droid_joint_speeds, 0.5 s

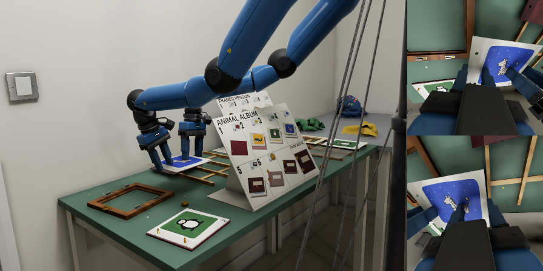R joints -27 35 46 9 -78 31, 559 68 111, -3 16 -99, -9 -98 -15, 55. L joints 4 31 53 13 -94 -10, 572 196 114, -16 -23 -96, -9 -96 25, 34. Torso joints 830. Base. Camera -196 939 433, 61 -76 -21, -79 -61 -5

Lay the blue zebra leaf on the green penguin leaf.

[0.00, 0.00, 0.00, 0.00, 0.00, 0.00, 0.44, 0.00, 0.00, 0.00, 0.00, 0.00, 0.00, 0.65, 0.000, -0.010, 0.042, 0.128]
